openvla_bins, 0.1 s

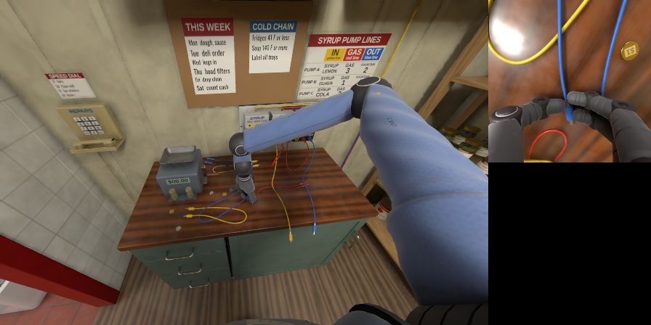R 14 180 864, 7 65 75, -56 -60 57, 7, tips 0 -19 159, 15 5 160, -15 17 160. Base. Camera 1606, 0 -76 -65

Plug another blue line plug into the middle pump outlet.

128 128 128 128 128 128 0 128 134 125 128 124 125 128 123 126 128 128 128
